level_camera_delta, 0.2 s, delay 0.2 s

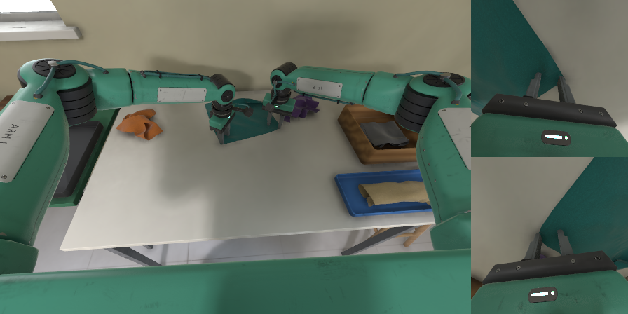R 159 560 592, 0 100 0, -93 0 37, 34. L -44 560 522, 0 100 0, -44 0 -90, 35. Head -3 53. Camera 574, 0 80 60, 100 0 0

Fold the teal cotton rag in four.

R496507501500500500486 L502507505499500500488
